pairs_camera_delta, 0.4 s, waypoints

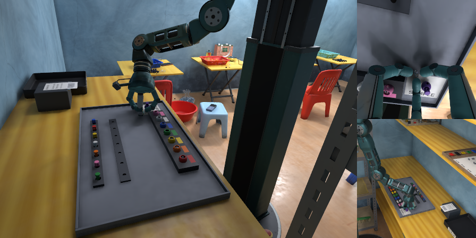R -135 -22 867, -5 88 46, -1 -46 89, 18, tips 0 -18 136, 15 8 136, -15 9 136. Base. Camera 394, 5 -89 -46

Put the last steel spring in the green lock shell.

position x=+0 y=+1 z=+0 rotation rx=+0.0 ry=+0.0 rz=+0.1 grip=-8 thumb thumb_x=+0 thumb_y=+5 thumb_z=+0 index index_x=-4 index_y=-2 index_z=+0 middle middle_x=+4 middle_y=-2 middle_z=+0 | base forward=+0 left=+0 turn_left=+0.0
